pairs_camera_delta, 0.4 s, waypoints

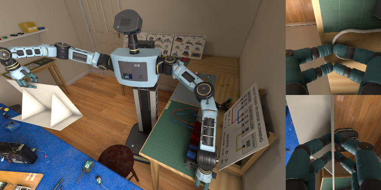R -672 -57 817, 12 66 74, 27 -74 62, 0, tips 19 -6 130, 19 6 130, -19 6 130, -19 -6 130. L 314 450 693, 19 81 55, 54 -55 63, 0, tips 19 6 108, 19 -8 108, -19 -7 109, -19 7 109. Base. Camera 800, -8 -78 -62

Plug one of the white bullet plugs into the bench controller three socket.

R: position x=+0 y=-1 z=-1 thumb thumb_x=+0 thumb_y=+26 thumb_z=-16 index index_x=+0 index_y=-40 index_z=-39 middle middle_x=+0 middle_y=-41 middle_z=-42 ring ring_x=+0 ring_y=+40 ring_z=-38 | L: position x=+0 y=+1 z=+1 rotation rx=+0.0 ry=+0.1 rz=-0.1 grip=+1 thumb thumb_x=+0 thumb_y=-5 thumb_z=+1 index index_x=+0 index_y=+5 index_z=+1 middle middle_x=+0 middle_y=+6 middle_z=+0 ring ring_x=+0 ring_y=-6 ring_z=+0 | base forward=+0 left=+0 turn_left=+0.0
